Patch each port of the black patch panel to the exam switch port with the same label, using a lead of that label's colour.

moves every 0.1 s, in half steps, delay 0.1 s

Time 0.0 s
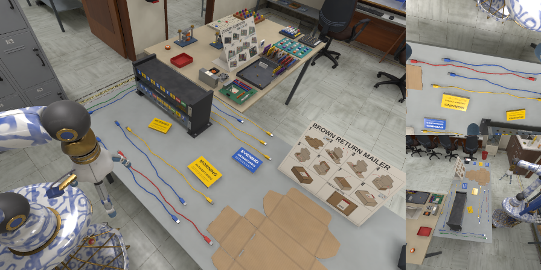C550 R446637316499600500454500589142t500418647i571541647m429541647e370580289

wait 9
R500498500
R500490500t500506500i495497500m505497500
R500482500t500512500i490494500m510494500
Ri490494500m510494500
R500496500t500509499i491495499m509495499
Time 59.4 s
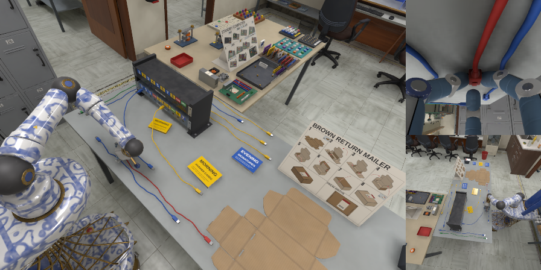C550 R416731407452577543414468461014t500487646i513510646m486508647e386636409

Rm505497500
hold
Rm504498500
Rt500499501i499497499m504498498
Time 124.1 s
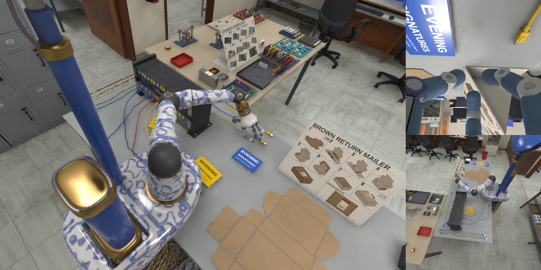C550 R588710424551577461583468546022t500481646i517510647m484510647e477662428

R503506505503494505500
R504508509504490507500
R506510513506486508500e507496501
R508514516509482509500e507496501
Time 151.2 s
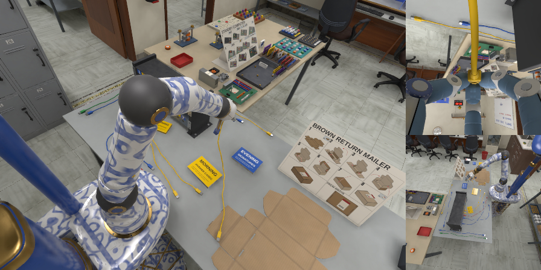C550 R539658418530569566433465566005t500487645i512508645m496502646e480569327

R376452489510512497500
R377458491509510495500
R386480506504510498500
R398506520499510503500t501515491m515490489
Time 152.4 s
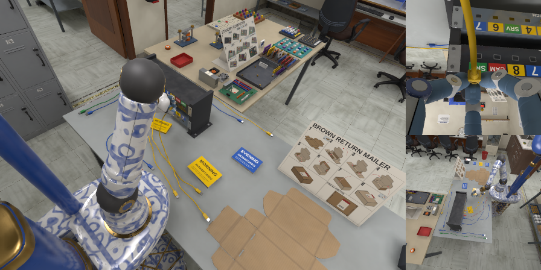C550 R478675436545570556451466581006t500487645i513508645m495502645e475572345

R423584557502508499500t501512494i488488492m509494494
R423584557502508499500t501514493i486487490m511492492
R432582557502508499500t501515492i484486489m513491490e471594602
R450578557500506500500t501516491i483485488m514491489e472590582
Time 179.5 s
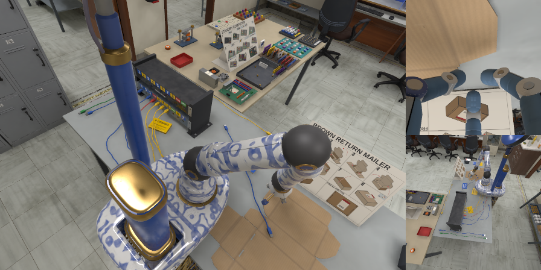C550 R606718359534590527485477596021t500481646i516509647m484509646e563586318

R493492614496556506500e491480684
R479492616501552497500e474490668
R473492619503550487500e464500649
R480492620503548479500
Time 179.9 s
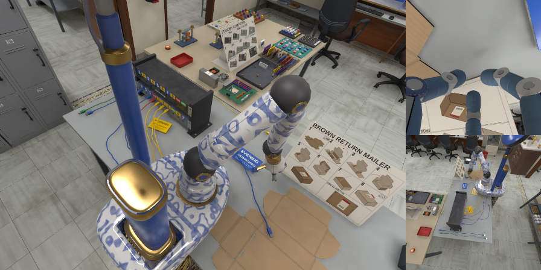C550 R605717382541591510525478594021t500481646i516509647m484509646e563582355

R496494619502544472500
R514496621500540473500e472540613
R530496624500538478500e485550593
R532496625500536487500e500556574
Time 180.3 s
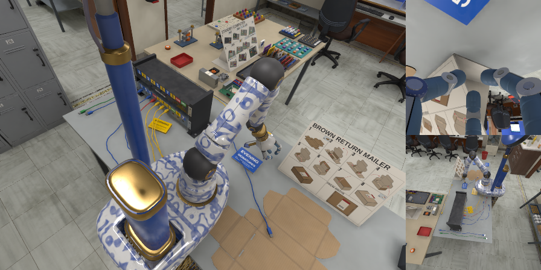C550 R607715408558581494549471582021t500481646i516509647m484509646e555587383

R530494629500536496500e514562558
R527494628502538504500
R524494631505538509500
R522498623506536508500
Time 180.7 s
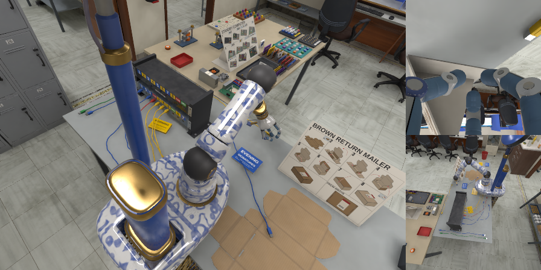C550 R613714435556580477570470565021t500481646i516509647m484509646e557601397

R522506610504534503500
R517522581500530496500
R510538551497524490500
R506538524495516487500
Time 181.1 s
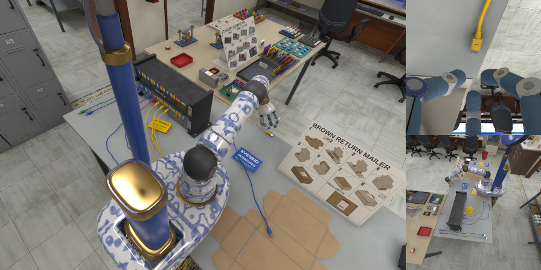C550 R616717455547581465584472546021t500481646i516509647m484509646e560625409

R502528508495508489500
R501516502496504493500
hold
hold
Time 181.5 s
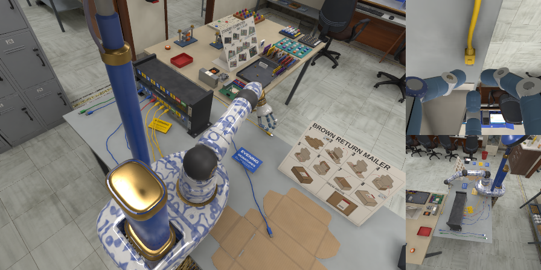C550 R616723457549577459585468542021t500481646i516509647m484509646e556640415

hold
hold
hold
R505506493500502500500
R510516488500504500500
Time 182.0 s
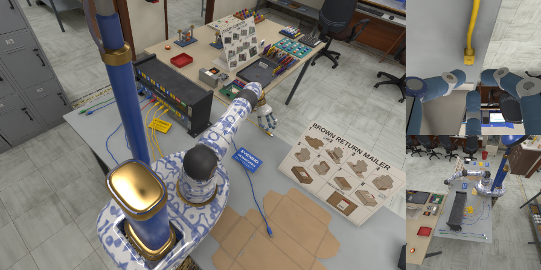C550 R617723457549577459585468542021t500481646i516509647m484509646e556640415

R511524486502506499500
R509528487502506499500
R506528490500504500500
R503524496
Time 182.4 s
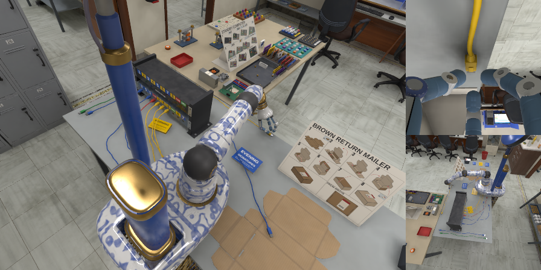C550 R619727454548577457586467538021t500481646i516509647m484509646e558644414

R500518500
R500512500
Rt500499501
Ri501500500
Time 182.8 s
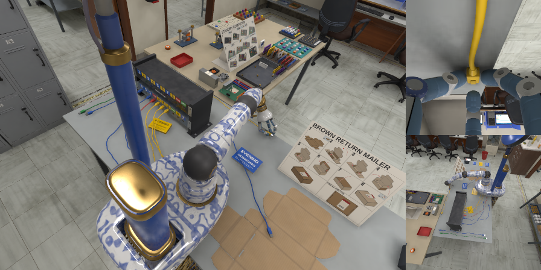C550 R619731454548577457587468538020t500483645i516509646m484509646e558648415

Rt500502501i497497500m504498500
hold
Rt500502501m504498500
Rt500497501i501500500m504497500
Rm504497500
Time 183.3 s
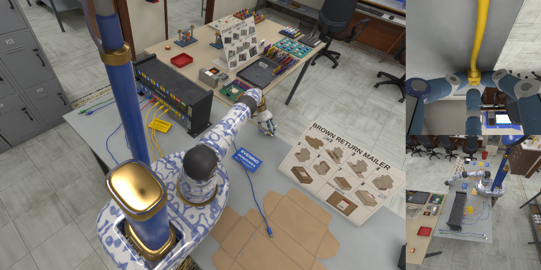C550 R619731454548577457587468538014t500486646i514509647m487508647e558648415

Rm504497500
Rm505497500
Rm505498500
Rm505498500
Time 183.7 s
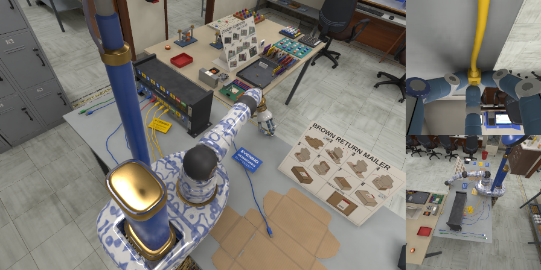C550 R619731454548577457587468538012t500485645i514509646m491505647e558648415

Rt500501500i496497498m504498497
Rt500504498i492494496m508496494
Rt500503499i493495497m506497496
R500498500t500504499m506496497
R500488500t500504499i493495497m506496497
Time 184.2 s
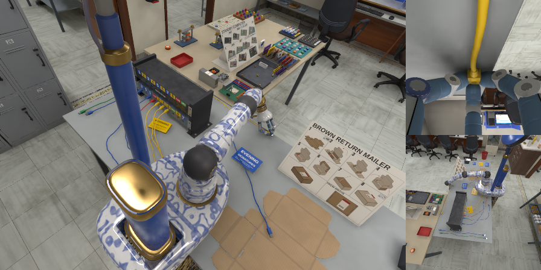C550 R619731454548577457587468538008t500486645i513508646m495503646e558648415

R500474500t500506497i492494495m506496496
R499464498t500507497i491493495m507496496
R499464498t500508496i490493494m508496495
R500466500t500509496i490492494m509495494
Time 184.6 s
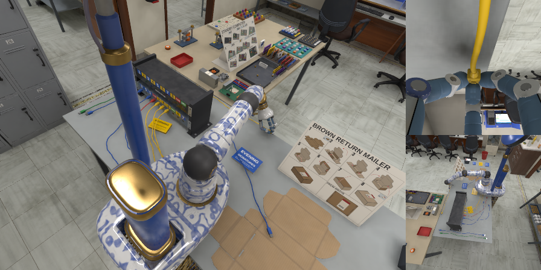C550 R619726454548577457587467538006t500486645i512508646m495502646e558643414

R500474500i489491493m510494493
Rt500510495i488490492
hold
R500500500
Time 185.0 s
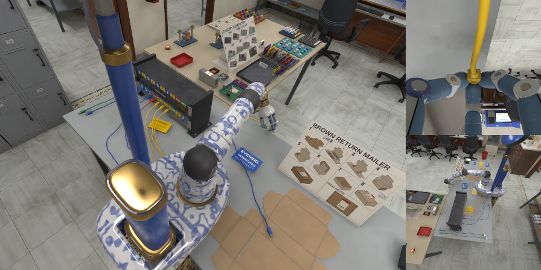C550 R619722454548577457587468538006t500486645i512508645m496502645e558639413

hold
R499496494
R494492483500502500500
R486484464e500438487
R479474441500504500500
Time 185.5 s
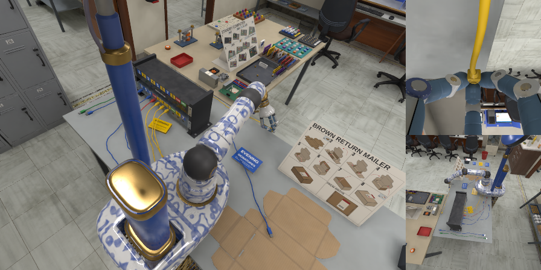C550 R618721452547577457587468538006t500486645i512508645m496502645e559636413

R473466424500506500500t500511494i488489492m511493492
R469464413501508502500t500513493i486488490m513492491
R467462409499508503500t500514492i484486488m515491489
R467460409498508501500t500515492i483486488m515490489
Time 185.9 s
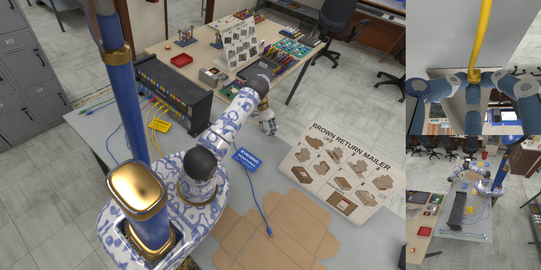C550 R613714437546577456588467535005t500487645i512508645m496502645e559615406

R470466410498508501500
R474476405498508501500
R480486403498508501500
R484496403499508503500
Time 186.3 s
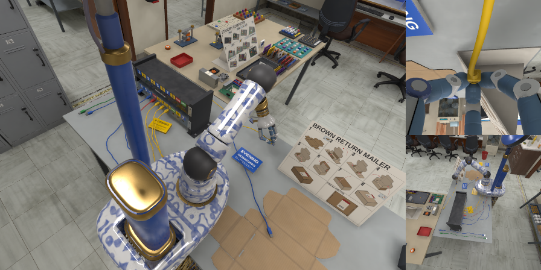C550 R606707417544577454589467531005t500487645i512508645m496502645e557599395

R488502401499508503500
R489506400500508500500
R489506400500508500500e493472472
R489506409498508501500t501515492i484485488e494478476
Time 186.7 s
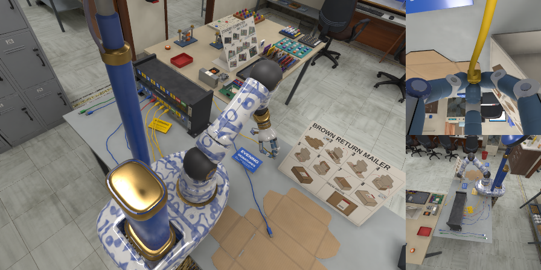C550 R603708395541577451591467526005t500487645i512508645m496502645e556591387

R491504426498506501500
R494504449t501513493i487486490m511492491
R497500472500502500500t501512494i488488492m508494494
R499500489t501511495i489488493m507494495
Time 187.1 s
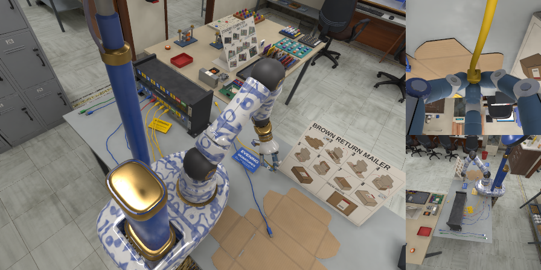C550 R601709379539577450592468522005t500487645i512507645m496502645e555587382

hold
Rt501511494
hold
R504504494
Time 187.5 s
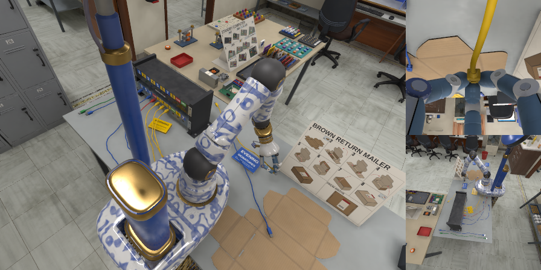C550 R601709377539577449592468522006t500486645i513507646m496501646e555587382

R508510480500502500500
R517520458500506500500
R528532432500508500500t501512494i488488492m507495495
R536542417500508500500
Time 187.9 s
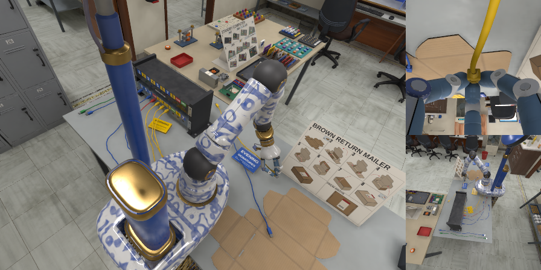C550 R603711373538577448592468520006t500486645i513507646m496501646e558588381

R537546409500508500500t501513494i487487491
R536544412500510500500t501514492i485486489m510493493
R534540417500510500500t501516491i484485488m512492491
R529536429500506500500t501516491i483484487
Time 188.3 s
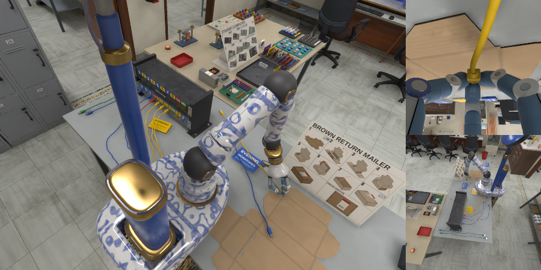C550 R610721354534577446594468513005t500486645i513507646m496501646e567595378

R522534442500504500500t501516491
R516528461502504499500t501516491
R510518479
R503510492t501514492i485486489m508494493
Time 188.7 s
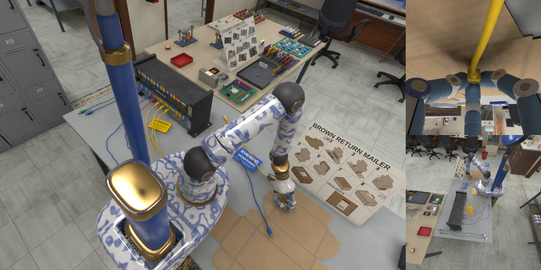C550 R615728341531577445594468509005t500487645i513507646m496501645e574601375

Rt501511494i488487491m505496496
Rt501512494
Rt501512494m505496497
Rt501512493
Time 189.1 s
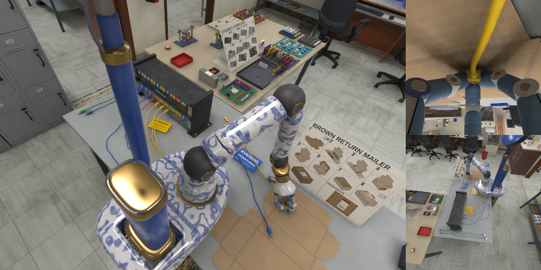C550 R616730340532577445594468509006t500487645i513507646m496502645e575602375

Rt501506497i494493496m502498498
Rt500500499i499500500m500500499
Rt500499500i501500500m499501500
Rt500499500i501501500m498501500
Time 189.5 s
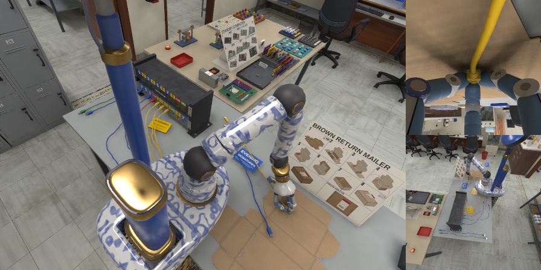C550 R616730340532577445594468509007t500486645i513508646m495502645e575602375

Rt500498500i502500499m498501500
Rt500498500i502501499m497502500
Rt500498499i502501499
Rt500499500i501501500
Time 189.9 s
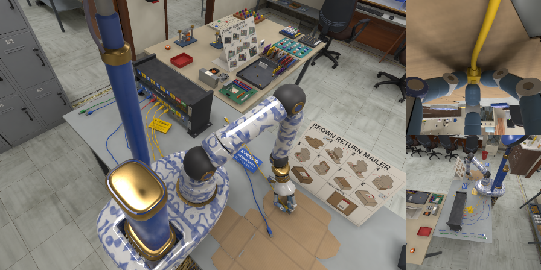C550 R616730340532577445594468509011t500483645i515509646m493503645e575602375

R500492500t500499501i500500501m494504501
R500476500i500500501m492505501
R497466504
R493464513m495503501
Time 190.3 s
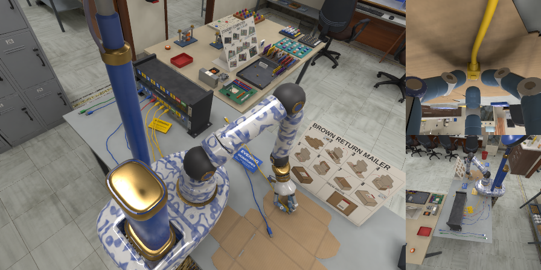C550 R616727340532577445594468509017t500482646i516510646m489506646e574600375

R493474513
R496488506
R499498503
Rt500499501
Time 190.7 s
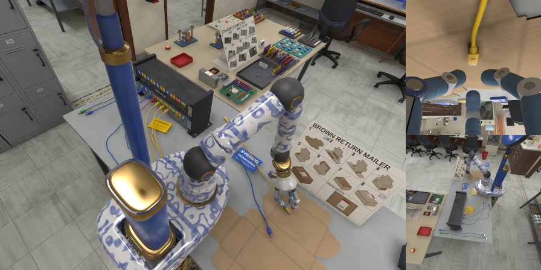C550 R615722342532577445594468509021t500482646i516510646m484509647e571596374

hold
B499498500
B496493500
B492485500
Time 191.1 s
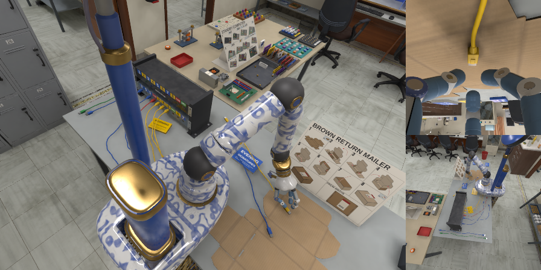C550 R615722342532577445594468509021t500481647i516510646m484509647e571596373

B488478500
B484472500
B481467500
B480462500
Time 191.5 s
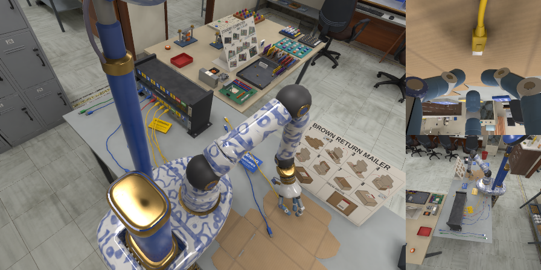C550 R618722333532577445594468509022t500481647i516510646m484509647e574596364

R501500497 B479461499
B478460499
B479463500
B481465500
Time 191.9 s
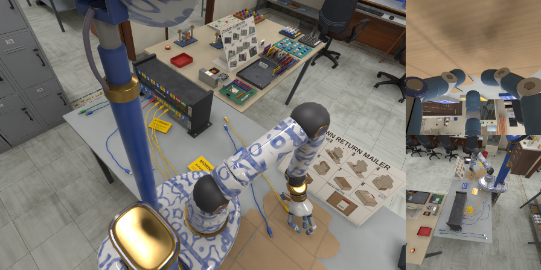C550 R624722314532577445594468509022t500481647i516510646m484509647e580596345

B483469500
B486475500
B490482500
B495490500
